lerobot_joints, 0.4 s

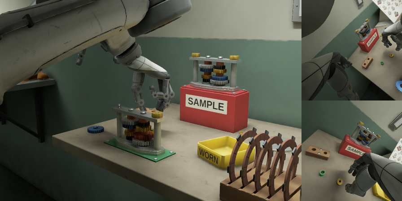R joints 114 8 -83 66 -103 80 -94, 580 247 82, 0 0 -100, 100 -2 0, 32, tips 15 26 134, 25 75 136, 7 75 135, -11 43 71. L joints 18 85 20 125 84 -95 37, 500 480 189, 0 0 -100, -100 0 0, 104, tips 9 10 133, 25 -112 135, 6 -113 135, -11 -113 131. Torso joints 507. Camera 236 -559 303, 38 90 -23, 92 -39 -1
{"right_j1.pos": 114.0, "right_j2.pos": 7.9, "right_j3.pos": -83.2, "right_j4.pos": 66.1, "right_j5.pos": -103.0, "right_j6.pos": 79.7, "right_j7.pos": -94.4, "right_grip.pos": 31, "right_thumb_x.pos": 14.6, "right_thumb_y.pos": 26.4, "right_thumb_z.pos": 134.0, "right_index_x.pos": 25.4, "right_index_y.pos": 74.6, "right_index_z.pos": 135.6, "right_middle_x.pos": 6.6, "right_middle_y.pos": 74.6, "right_middle_z.pos": 135.2, "right_ring_x.pos": -10.7, "right_ring_y.pos": 43.5, "right_ring_z.pos": 71.0, "left_j1.pos": 17.7, "left_j2.pos": 84.6, "left_j3.pos": 20.3, "left_j4.pos": 125.0, "left_j5.pos": 83.8, "left_j6.pos": -94.5, "left_j7.pos": 37.4, "left_grip.pos": 100, "left_thumb_x.pos": 8.8, "left_thumb_y.pos": 9.9, "left_thumb_z.pos": 133.1, "left_index_x.pos": 24.9, "left_index_y.pos": -112.5, "left_index_z.pos": 134.8, "left_middle_x.pos": 6.5, "left_middle_y.pos": -112.6, "left_middle_z.pos": 135.3, "left_ring_x.pos": -11.4, "left_ring_y.pos": -113.2, "left_ring_z.pos": 131.3, "t1.pos": 506.9}

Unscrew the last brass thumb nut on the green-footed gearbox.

{"right_j1.pos": 117.4, "right_j2.pos": 7.3, "right_j3.pos": -83.5, "right_j4.pos": 63.6, "right_j5.pos": -99.5, "right_j6.pos": 89.4, "right_j7.pos": -84.2, "right_grip.pos": 31, "right_thumb_x.pos": 14.2, "right_thumb_y.pos": 26.2, "right_thumb_z.pos": 134.0, "right_index_x.pos": 25.4, "right_index_y.pos": 74.6, "right_index_z.pos": 135.6, "right_middle_x.pos": 6.6, "right_middle_y.pos": 73.9, "right_middle_z.pos": 135.1, "right_ring_x.pos": -10.7, "right_ring_y.pos": 43.8, "right_ring_z.pos": 70.6, "left_j1.pos": 17.8, "left_j2.pos": 84.6, "left_j3.pos": 20.3, "left_j4.pos": 125.0, "left_j5.pos": 83.8, "left_j6.pos": -94.5, "left_j7.pos": 37.4, "left_grip.pos": 100, "left_thumb_x.pos": 8.8, "left_thumb_y.pos": 9.9, "left_thumb_z.pos": 133.1, "left_index_x.pos": 24.9, "left_index_y.pos": -112.5, "left_index_z.pos": 134.8, "left_middle_x.pos": 6.5, "left_middle_y.pos": -112.6, "left_middle_z.pos": 135.3, "left_ring_x.pos": -11.4, "left_ring_y.pos": -113.2, "left_ring_z.pos": 131.3, "t1.pos": 506.9}
